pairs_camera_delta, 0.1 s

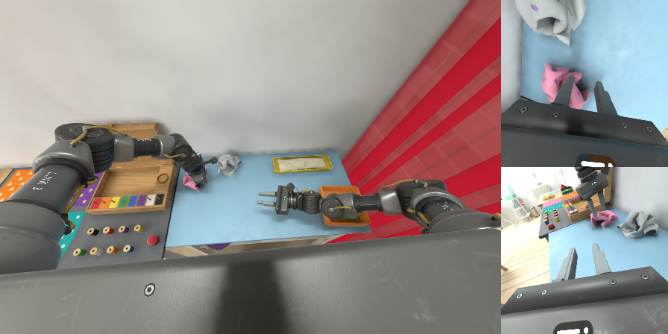R 44 136 727, -94 -1 34, 20 -82 54, 29. L -229 54 845, 5 38 92, 19 90 -38, 39. Base. Head -5 57. Camera 839, 0 -54 -84

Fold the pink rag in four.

R: position x=+0 y=+0 z=+0 | L: position x=-1 y=-3 z=+2 rotation rx=+0.2 ry=+3.2 rz=+8.7 grip=-3 | base forward=+0 left=+0 turn_left=+0.0 | head pan=+0.1 tilt=+0.0
